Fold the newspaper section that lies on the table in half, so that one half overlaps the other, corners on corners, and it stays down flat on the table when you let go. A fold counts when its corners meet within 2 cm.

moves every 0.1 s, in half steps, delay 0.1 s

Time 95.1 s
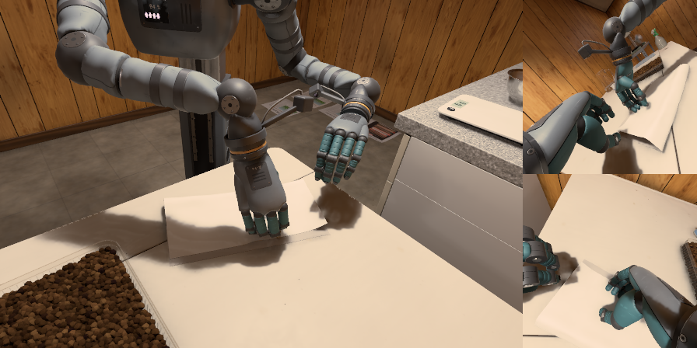C536 R508603358512591539531533411034t515522624i521571625m504570625r488570621l472574609e429544381 L532591373475581446534559573029t515476625i521431626m504431625r488430622l472428609e522567470

Rm500501501 L494528497476496510500e471518489
Rr500504501 L494532497477496511500e475518485
Rm499502501 L492530495478496510500e473520479
Rr499505501 L494524497482496506500
Rm499502501r499505502 L495516499489498504500
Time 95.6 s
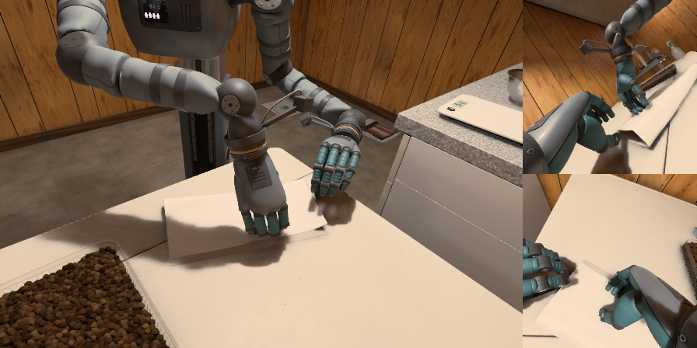C536 R508603358512591538531533411034t515522624i521571625m504570625r488570621l472574609e429544381 L530599371471563428524578558029t515476625i521431626m504431625r488430622l472428609e511574465

Rr499506502
Rm500503501
hold
Rm500503501r500506502
Rm500503502r500507502
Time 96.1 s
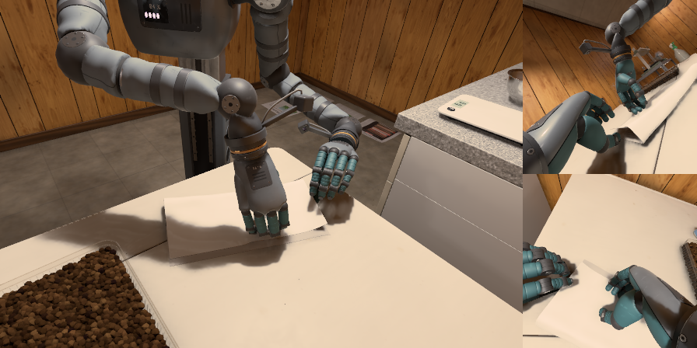C536 R508603358512591538531533411034t515522624i521571625m504571625r487570621l472574609e429544381 L530600371470561427523579557029t515476625i521431626m504431625r488430622l472428609e510575464

hold
hold
Rr499508502
hold
L501502497
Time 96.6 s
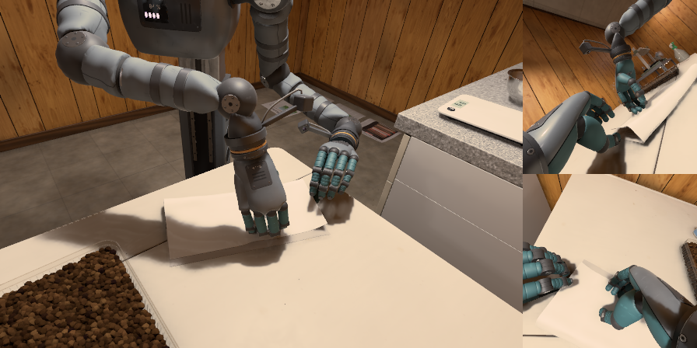C536 R508602358512591538531533411034t515522624i521571625m504571625r488571621l472574609e429544381 L530600371470561427523579557029t515476625i521431626m504431625r488430622l472428609e510575464

L501506490
L496504481
Rr500509501 L490502476
L487500473
Rm500504501 L485498471e508504490
